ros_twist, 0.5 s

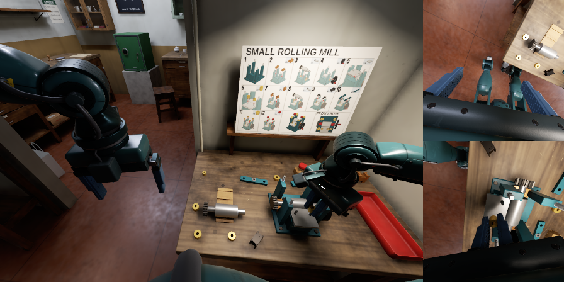R 309 -314 136, -1 -1 -100, 97 23 -1, 15. L 330 130 270, -1 0 -100, 0 -100 0, 110. Base. Camera 115 -10 549, 78 -9 -61, -12 -99 0

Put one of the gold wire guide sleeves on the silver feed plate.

right_twist: {linear: {x: 0.031, y: 0.029, z: -0.040}, angular: {x: 0.01, y: -0.01, z: -0.26}}
right_gripper: {position: 0.000}
left_twist: {linear: {x: 0.000, y: 0.000, z: 0.000}, angular: {x: 0.00, y: 0.00, z: 0.00}}
left_gripper: {position: 0.110}
cmd_vel: {linear: {x: 0.000, y: 0.000}, angular: {z: 0.000}}
